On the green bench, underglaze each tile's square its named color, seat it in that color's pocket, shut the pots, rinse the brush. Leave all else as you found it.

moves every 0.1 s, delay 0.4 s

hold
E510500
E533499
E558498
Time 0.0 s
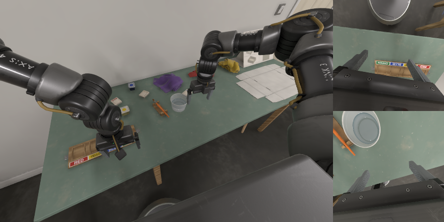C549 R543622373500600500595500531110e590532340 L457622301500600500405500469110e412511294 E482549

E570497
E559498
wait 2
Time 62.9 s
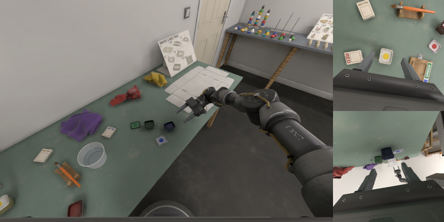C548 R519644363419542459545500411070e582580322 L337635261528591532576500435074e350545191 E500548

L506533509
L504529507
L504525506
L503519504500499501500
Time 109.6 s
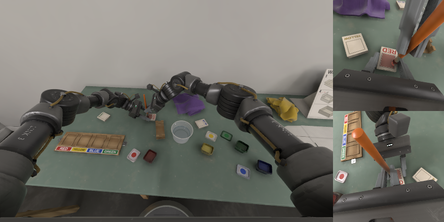C548 R469639374432573504506500600010e554574325 L474657377579562495494500400051e409578320 E500548

R500497502
R502493499
R515489493
R527488488
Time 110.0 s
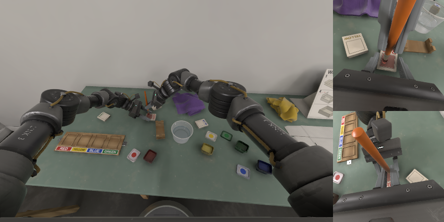C548 R469639380432573504506500600010e548572324 L474657377579562495494500400051e410578320 E500548

R524491490
R511496495
hold
hold
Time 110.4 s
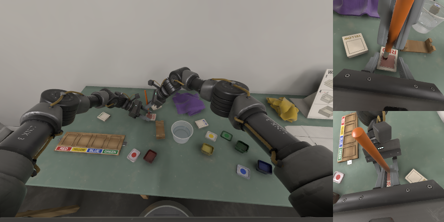C548 R473637378433574505507499600010e560572326 L474657377579561495493500400051e410578320 E500548

hold
hold
hold
hold
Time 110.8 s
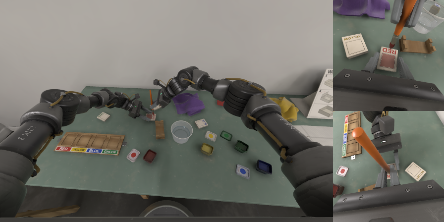C548 R477635376432573504506500600010e563572326 L474657377579561495493500400051e410578320 E500548

R509488499 L494489500
R519476497 L488479500
R530465492 L481473497500497500500
R535462483e549483498 L475477491500493500500
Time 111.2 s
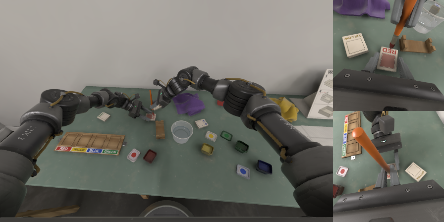C548 R477635376432573505506500600010e563572326 L474657377579562495494500400051e409578320 E500548

R539464472e557485494 L462484483500486500500
R540470463 L451491474500481500500
R542478458 L444495469500477500500e428490454
R544486456 L442495468500475499500e433491447
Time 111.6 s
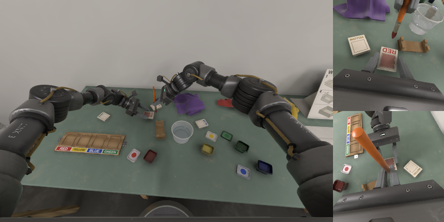C548 R485625374432573505507500600010e578567325 L468650376579562497496500400051e398570318 E500548

R545497455499499499500 L443495467500475499500
R545507457 L443496467500476500500
R538512463 L442496468500476500500
R529512472 L441497468500476500500
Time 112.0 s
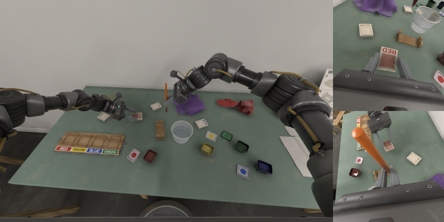C548 R502614360433574505507499600010e603565319 L449646366576562519524500403051e370565301 E500548

R516507484 L441497468500475500500
R506503493 L440497467499475500500
L440497467500475500500
L440497467500475500500
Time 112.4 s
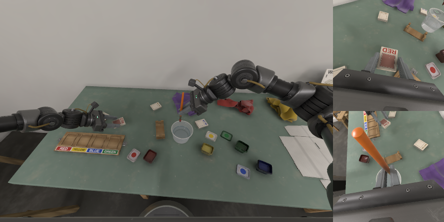C548 R518616344433574505507499600010e619568309 L425645353565562545556500417051e351563275 E500548

L440497467500475500500
L439496466500475500500
L440496466500476500500
L441496467500476500500e501489452
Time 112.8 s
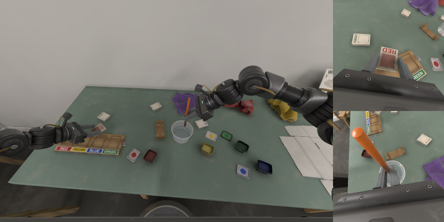C548 R521617341433574504506500600010e621569308 L400643340545562564581500442051e342561250 E500548

L450497471500479500500e502493460
L460498477500483500500
L477499487500490500500
L492500495
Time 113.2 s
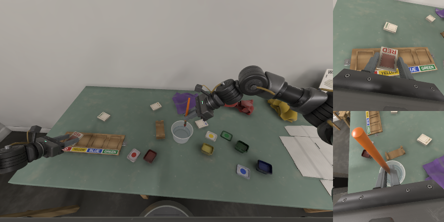C548 R521617341433574504506500600010e621569308 L376642326521562576596500473051e340556229 E500548

hold
hold
R500500500
hold
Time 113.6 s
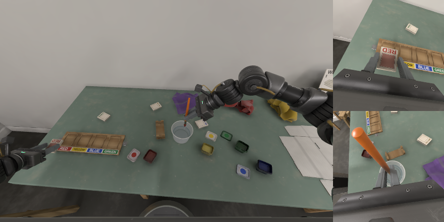C548 R521617342433574504506500600010e621569308 L362641318505562578600500493051e341555221 E500548

hold
R494511501 L501506511499500501500
R490522501500501500500 L502512523499500502500
R491535502 L503517532498501504500
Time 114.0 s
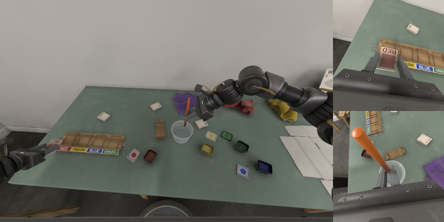C548 R521617342433574504506500600010e621569308 L362641318505562578600500493051e341555220 E500548

R496541502 L504519534497500504500
R500541500 L504518530498500503500
R499535499e496517497 L504515522498500503500
R488522500 L502513512
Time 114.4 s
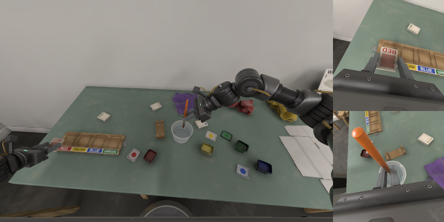C548 R519623342433574505507500600010e618574309 L362644324504563578600501493051e340557231 E500548

R479510498 L501511505
R492502487 L502508503
R515500478 L504503504
R533499491 L505500503502500498500
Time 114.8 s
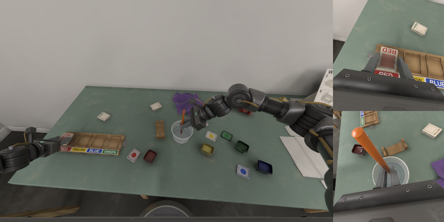C548 R517638342433574505507500600010e616581308 L364651335502566575600506493051e341561243 E500548

R533499514 L505500501503500496500
R510500531 L501502501503500495500
R484501532 L501503501503501495500
R468500511 L500503500
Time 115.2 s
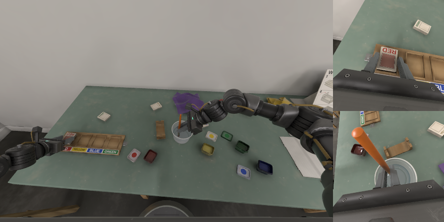C548 R518640337433575505507500600010e621582304 L365654336502566575600506493051e342562246 E500548

R469500486 L499501499
R491500469 L499500499
R516499469e523500484 L499500499500500500500
R532499490e526493484
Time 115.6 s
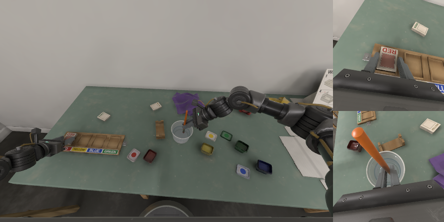C548 R519640347433574504507500600010e614582309 L365655336505562578600501493051e342563246 E500548

R531500515e516490492
R509500531
R484500531
R468500510
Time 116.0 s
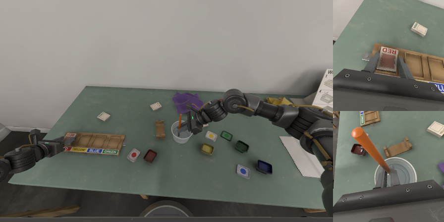C548 R518640337433574505507500600010e620582305 L364655336506562578600500493051e342563246 E500548

R469500485
R491500468
R516500468
R533500490
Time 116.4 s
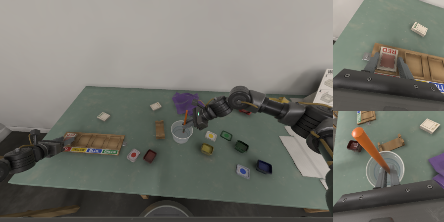C548 R519640347433574504507500600010e614581309 L364655336506562578600500493051e341563246 E500548

R532500515 L501499500
R509500531
R484500531
R468500510
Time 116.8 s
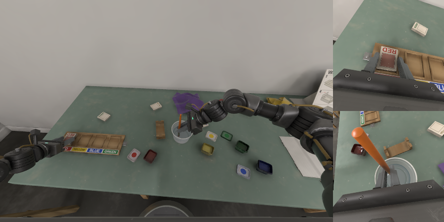C548 R518640337433574505507500600010e620583304 L364655336506562578600500493051e342563246 E500548

R469500485e484503509
R490500469
R516499470
R532500490
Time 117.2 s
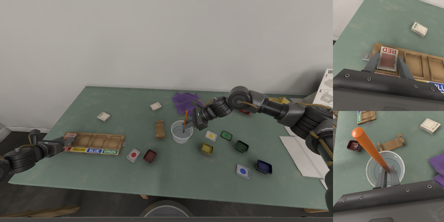C548 R519640347433574504507500600010e614582309 L364655336506562578600500493051e341563246 E500548

R531500515
R509500531
R484500531
R468500509
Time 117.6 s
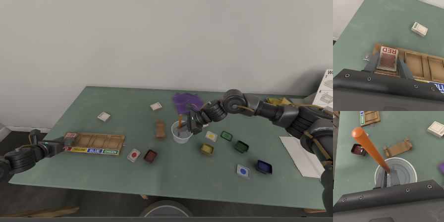C548 R518640337433574505507500600010e620582305 L364655336506562578600500493051e342563247 E500548

R469499487
R492498482
R515496491
R519497498
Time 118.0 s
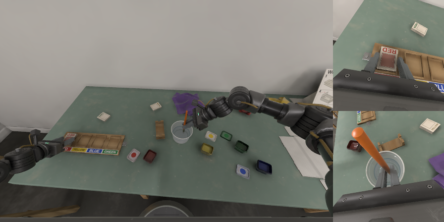C548 R519640347433574504507500600010e614582309 L364655336506562578600500493051e341563246 E500548

R509499500
hold
hold
hold
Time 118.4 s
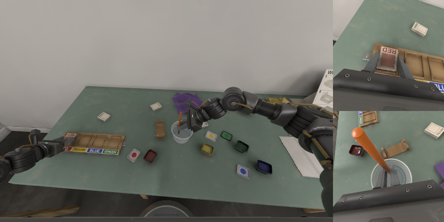C548 R517639342433574505507500600010e617582307 L364655336506562578600500493051e342563246 E500548

L500500500500500500515
hold
hold
hold
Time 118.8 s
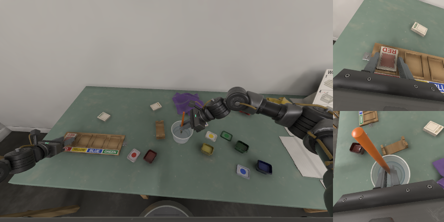C548 R518639342433574505507500600010e617582307 L364655336506562578600500493051e342563246 E500548

hold
hold
R500493500 L501493499
R500479500 L503480497
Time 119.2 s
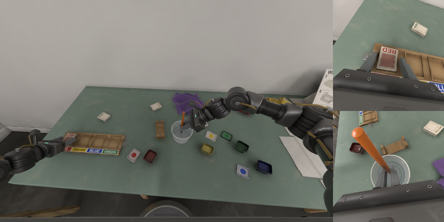C548 R518639342433574505507500600010e617582307 L364656336506562578600500493066e342563246 E500548

R500467499 L513474501500503500509
R501460499e504473506 L531478512501508500500
R502459499e503473506 L547488524501512500500
R503459499499499500500e504474504 L555495532500514500500
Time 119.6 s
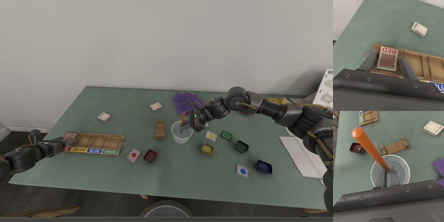C548 R518637342433574505507500600010e617580307 L364654335506562578600500493066e341561243 E500548

R512466493499497500500 L557498535499514500500
R529474482500493500500 L559498535500514500500
R544488471500491500500 L558497532500514500500
R552502466500489500500 L559497531500514500500
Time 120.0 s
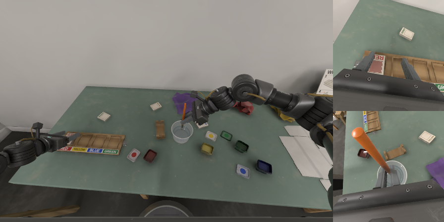C548 R519621342433574505507500600010e619570309 L378646342515561578598500481075e342562250 E500548

R552517466500489500500 L559497533500514500500
R548530469499489500500 L558499533500514500500e525505548
R541535474499491500500 L557498534500514500500e529502549
R532531479500493500500 L557498533500514500500e532502547
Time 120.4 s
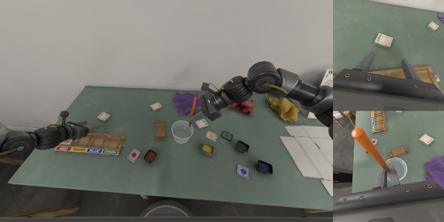C548 R531612334433575499498500600010e632565299 L402645355530562573592500462075e348565268 E500548

R521521486500495500500 L557498532500514500500e535503545
R510510493 L557498532500514500500e539504544
L556498532500514500500e542502542
R500500500 L557498532500514500500e545502539
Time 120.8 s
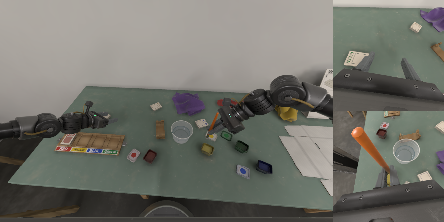C548 R550624322434574489484500599010e642568286 L425645369544562565583500444075e359567288 E500548

L557498532500514500500e549503537
L556498531500514500500e553504535
L551497529501513500500e552503530
L542498524501510500500
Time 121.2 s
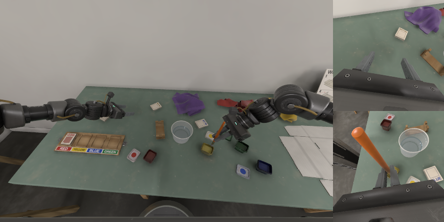C548 R554628319434574487481500598010e643569284 L448644382556562555570500429075e376568306 E500548

L528499515500507500500
L513499506
L502499501
hold
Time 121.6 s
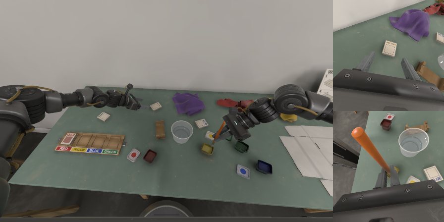C548 R553628319434574487481500598010e643569284 L470643395566562544555500417075e397569318 E500548

hold
hold
hold
R494506500 L504512503
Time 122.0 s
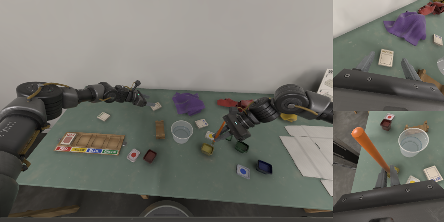C548 R554628319434574487481500598010e643569284 L476643397568562540551500414075e401570320 E500548

R489513501 L508524505
R491519501 L510529506500499500500
R496521501 L509525507
R500522500 L508520505
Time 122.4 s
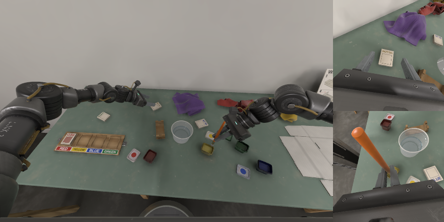C548 R553628319434574487481500598010e643569285 L476643398567562541552500414075e402571320 E500548

R500521499 L507515504
R500513499 L504509502
hold
hold
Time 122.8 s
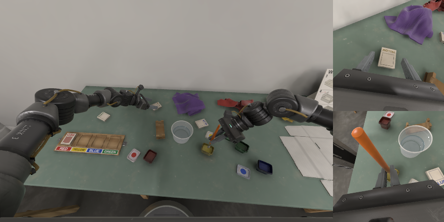C548 R550635319434574487481500598010e641574286 L479654400567562541552500415075e411579320 E500548

L500499500500500500460
L500499500500500500460
L500500500500500500460
L500500500500500500460
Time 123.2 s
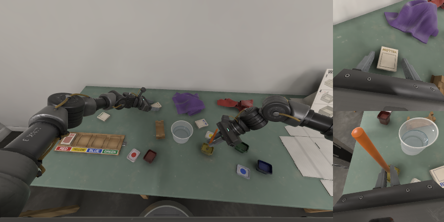C548 R550640319434574487481500598010e640576286 L481657401567562541552500415075e413582320 E500548

L500500500500500500490
L500500499500500500490
L500500499500500500490
hold
